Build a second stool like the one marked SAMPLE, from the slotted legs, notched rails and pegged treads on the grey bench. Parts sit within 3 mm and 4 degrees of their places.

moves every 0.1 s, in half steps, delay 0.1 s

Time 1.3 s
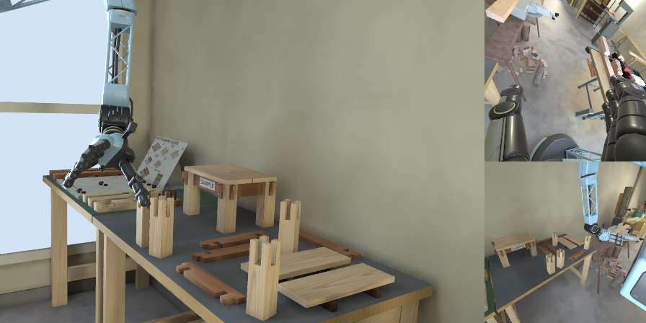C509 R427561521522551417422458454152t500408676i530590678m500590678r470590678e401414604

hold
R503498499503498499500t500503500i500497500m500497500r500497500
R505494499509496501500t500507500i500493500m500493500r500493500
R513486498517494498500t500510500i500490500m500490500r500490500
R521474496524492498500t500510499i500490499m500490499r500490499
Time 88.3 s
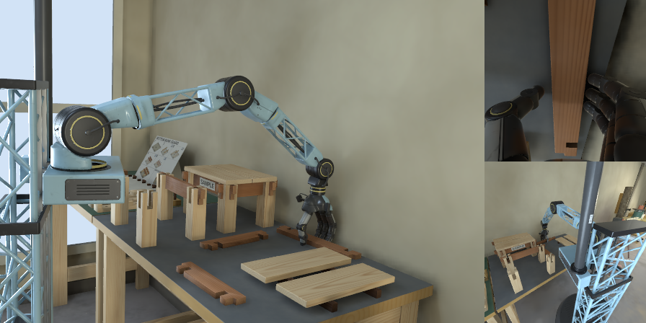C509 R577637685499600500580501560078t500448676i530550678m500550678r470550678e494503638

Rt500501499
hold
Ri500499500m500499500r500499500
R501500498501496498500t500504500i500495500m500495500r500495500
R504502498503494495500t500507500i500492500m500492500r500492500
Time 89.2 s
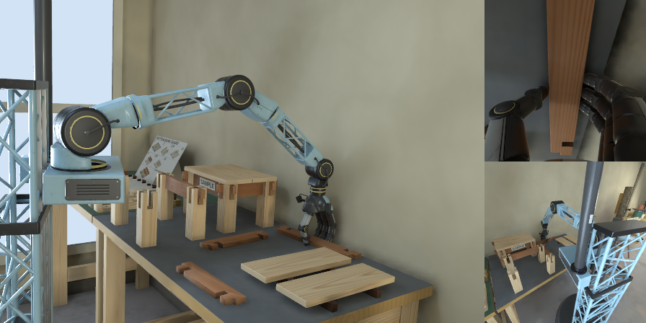C509 R578637685501600501578498563058t500458676i530539678m500539678r470539678e494503638

R498436499t500513497i500495499m500495499r500495499
R495408497502500497500t500523493i500489497m500489497r500489497
R491392492505502491500t500525492i500487497m500487497r500487497e464402495
R483388485507502488500t500527493i500483497m500483497r500483497e450384490
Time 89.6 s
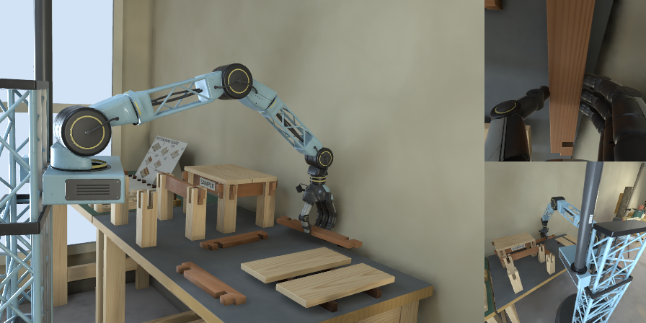C509 R578624685504600503577496563054t500461675i530538678m500538678r470538678e491494637

R477388480507502483500
R472398477509504480500t500526493
R468410475513504478500t500527492
R464416474514504476500
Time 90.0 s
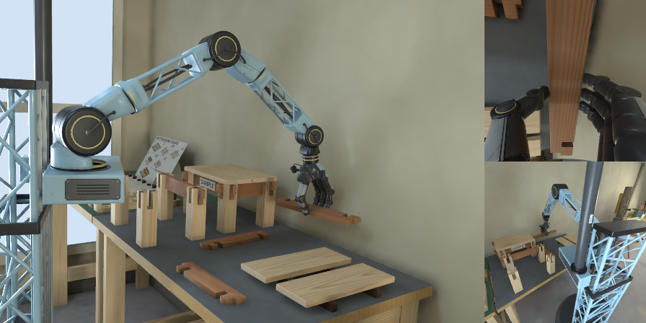C509 R573603681516598509578481560054t500460675i530537678m500537678r470537678e481470633

R458416473515504474500
R451420474515506470500
R442422476517508466500
R432422477521508464500
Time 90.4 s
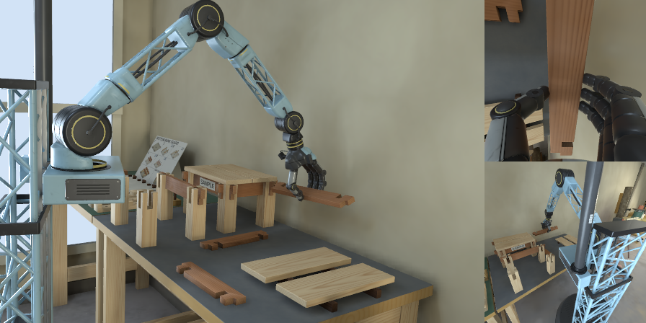C509 R565587676536591519573460554054t500460675i530537678m500537678r470537678e467448625

R423424481525508461500
R415428487525508461500
R414440501523508465500
R421452512519506472500
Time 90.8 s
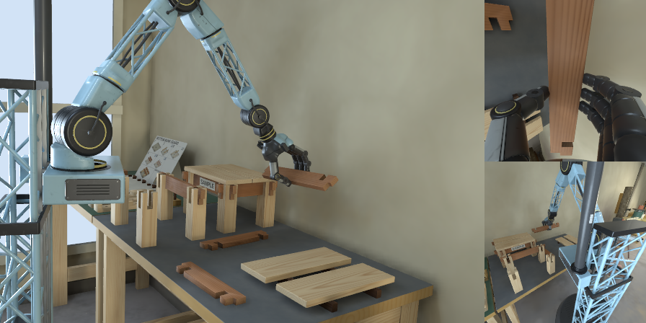C509 R550572672560574530562433541054t500460675i530537678m500537678r470537678e448431617

R439468513514504480500
R459480511508502486500
R477490507504502493500
R490496506502500497500
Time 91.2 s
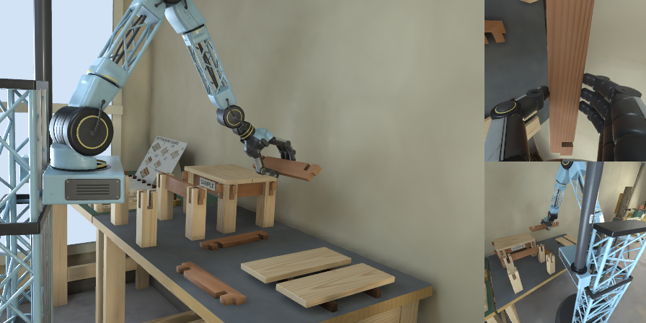C509 R539565675570563535553422533054t500460675i530537678m500537678r470537678e437426617

hold
hold
hold
B499500500
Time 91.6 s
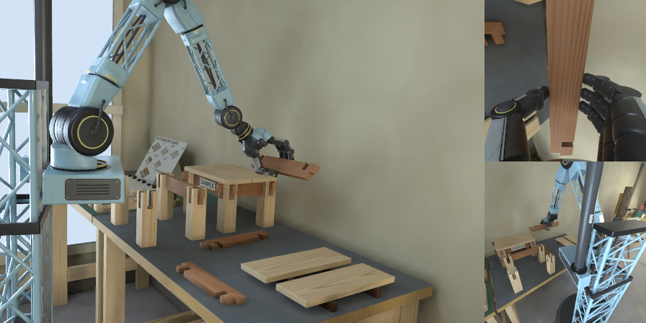C509 R538565675570562535553422533054t500460675i530537678m500537678r470537678e436426617

B493500500
B483500500
B470500500
B459500500
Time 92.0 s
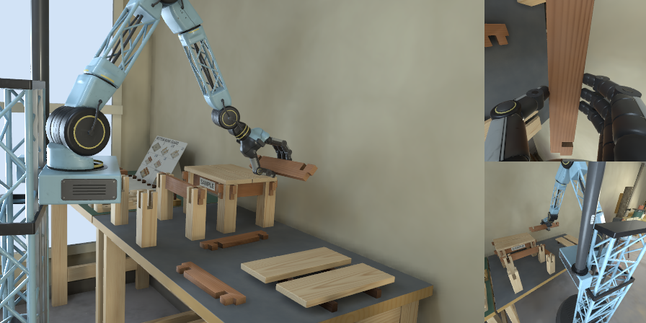C509 R534566674570562535553422533054t500460675i530537678m500537678r470537678e434426616

R497498498 B449500499
B441500499
B434500500
R498498499501500498500 B429500500
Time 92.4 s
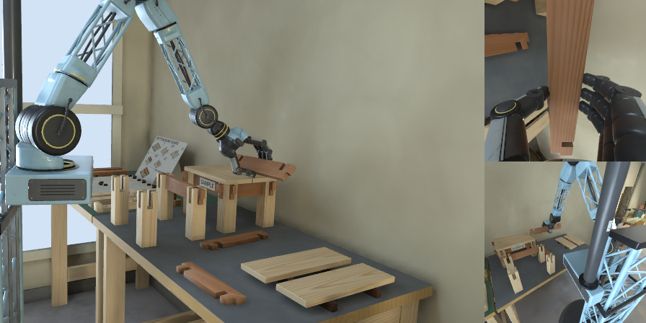C509 R514566667570562535553422533054t500460675i530537678m500537678r470537678e416426611

R498498499 B428500500
B428500500
B431500500
B436500500
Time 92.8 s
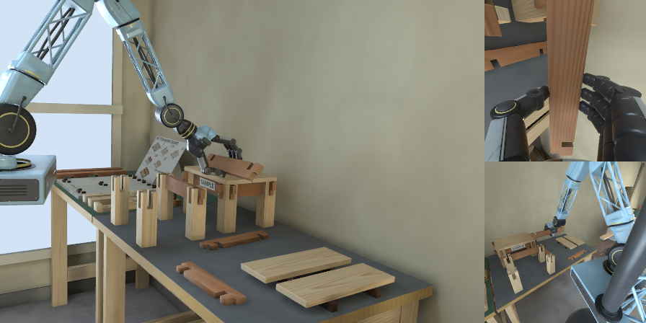C509 R487565659571561535552421533054t500460675i530537678m500537678r470537678e389426602

B443500500
B452500500
B462500500
B474500500
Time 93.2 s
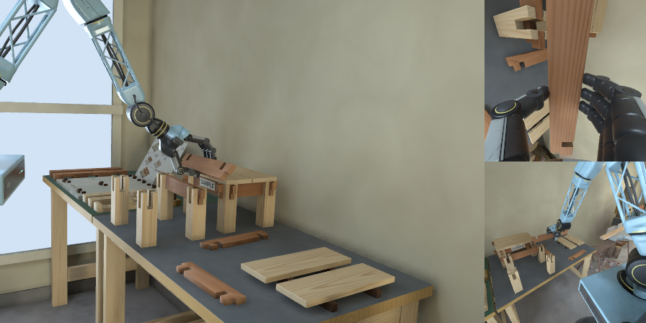C509 R466565652571561535552421532054t500460675i530537678m500537678r470537678e367426595

B486500500
hold
hold
hold
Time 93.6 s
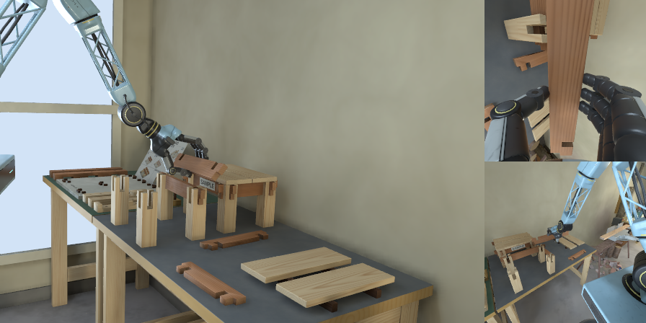C509 R461565651571561535552421533054t500460675i530537678m500537678r470537678e360426593

hold
hold
hold
R485494505502500497500
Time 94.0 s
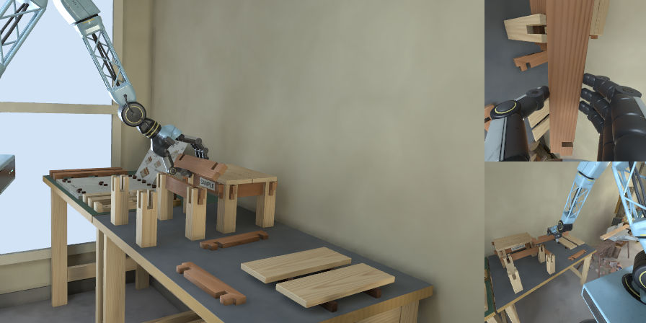C509 R461565651571561535552421533054t500460675i530537678m500537678r470537678e360426593

R466486515507500492500
R437480528513500486500
R418478542516500481500
R394482559518500478500
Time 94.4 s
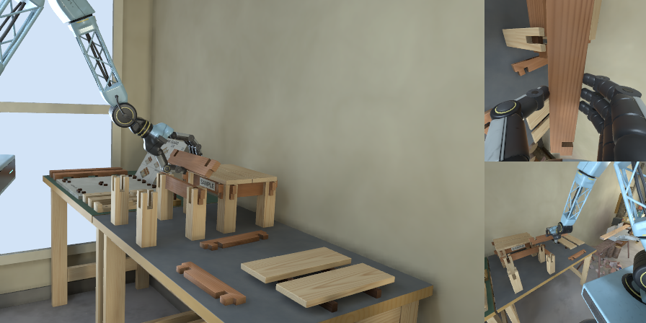C509 R453562654574555539547416528054t500460675i530537678m500537678r470537678e357425593

R380486571519498476500
R372496576520496474500
R373506574521494473500
R378520570520492470500
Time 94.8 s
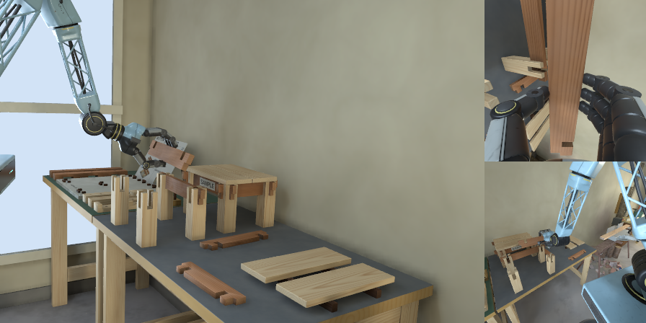C509 R430560668581537546532407517054t500460675i530537678m500537678r470537678e349426602

R384530564519492467500
R398542552517494471500
R417550539516494472500
R432554530514496476500
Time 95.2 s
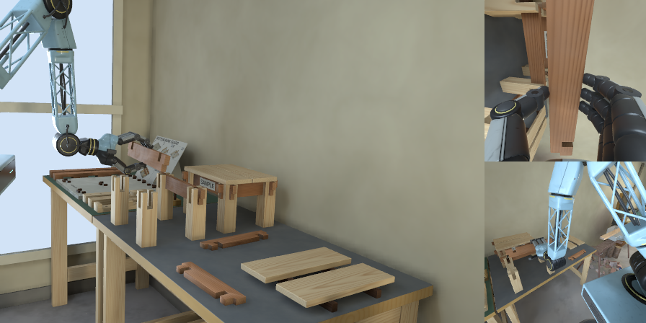C509 R408565680584514553513401506054t500460675i530537678m500537678r470537678e345439624

R445564523512496479500
R456572516510496483500
R474566508507498488500
R489548503
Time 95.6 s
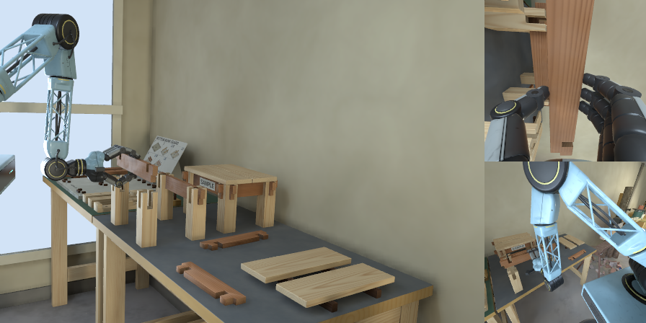C509 R398577684583499556500400499054t500460675i530537678m500537678r470537678e344460645

R496524500
R499508497
Re492502502
hold
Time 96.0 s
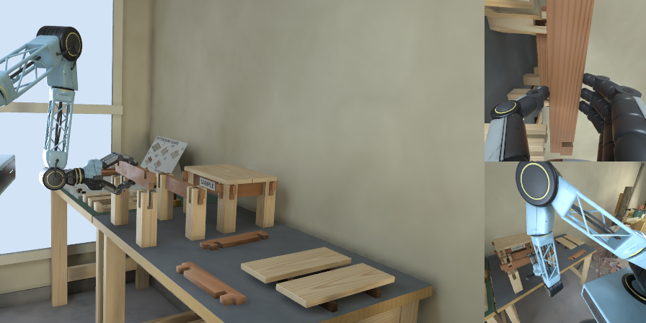C509 R397582684583498556498400498054t500460675i530537678m500537678r470537678e344469652

hold
R499506497
R499512497
R499514497
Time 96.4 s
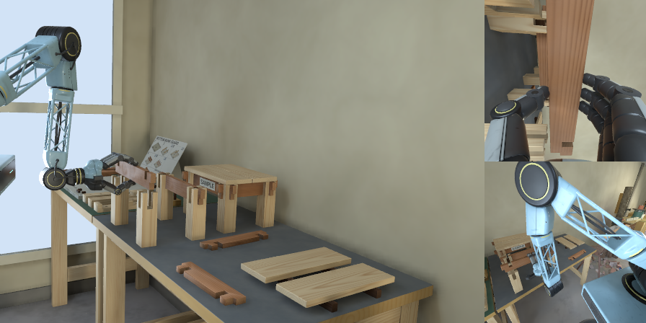C509 R397583684583498556499400498054t500460675i530537678m500537678r470537678e343470652

R500512500
R501512498
R500510500
R500510500
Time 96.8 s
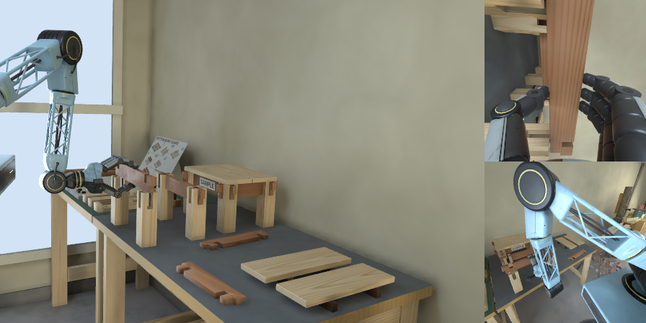C509 R397586684583498556498400498054t500460675i530537678m500537678r470537678e344472654

R500510500
hold
hold
hold
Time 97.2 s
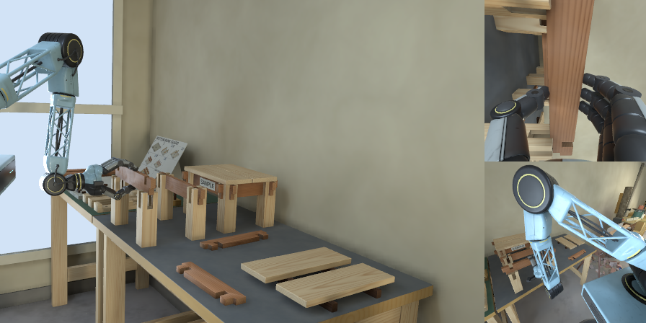C509 R397587684583498556499400498054t500460675i530537678m500537678r470537678e344474655

R498510499
R498522499
R500536500
R500540500
R501542498
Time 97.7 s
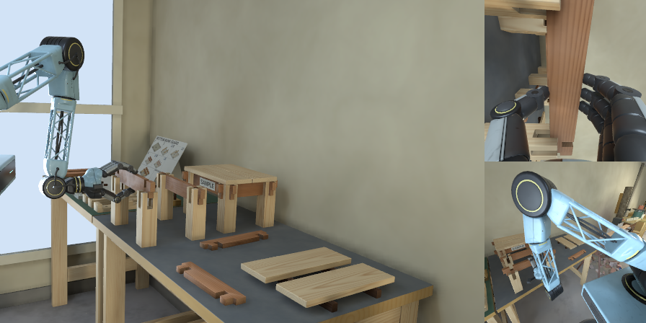C509 R397591684583498556499400498054t500460675i530537678m500537678r470537678e345478657

R498538499
R499530497
R500520500
R500514500
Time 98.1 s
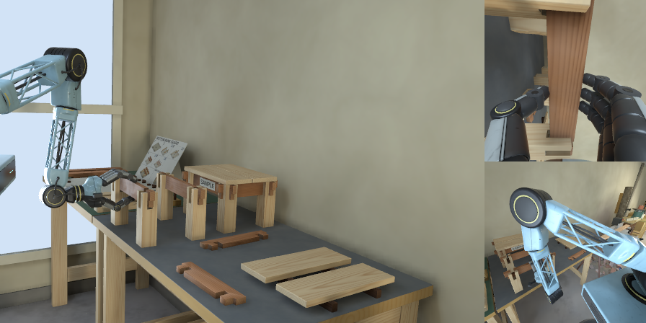C509 R397599684583498556498400498054t500460675i530537678m500537678r470537678e346486660

R500508500
hold
R501504498
hold
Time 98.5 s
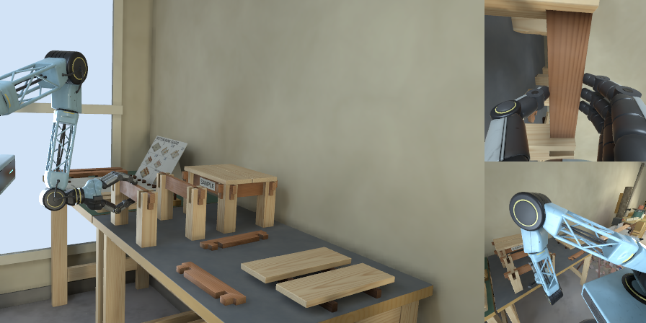C509 R397601684583497556498400498054t500460675i530537678m500538678r470538678e346488661

hold
Rt500514497i500492498m500492498r500492498
Rt500499500i500499500m500499500r500499500
R498502499i500501500m500501500r500501500
Rt500499500
Rt500499500
Rt500499500i500501500m500501500r500501500
Rt500495500i500505500m500504500r500504500
Rt500491501i500509500m500509500r500509500
Rt500491501i500510500m500510500r500510500
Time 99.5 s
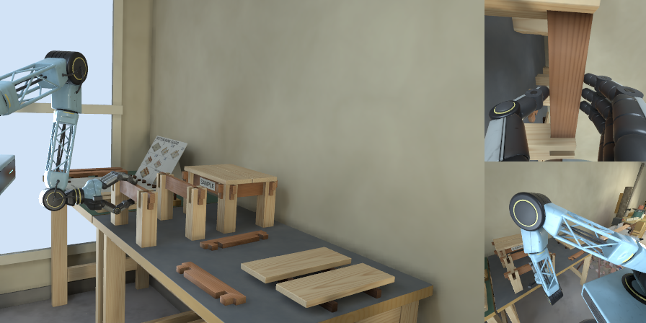C509 R397601684583498556498400498060t500458675i530541678m500541678r470541678e346489661

Ri500506500m500507500r500507500
Rm500503500r500502500
hold
R494500494
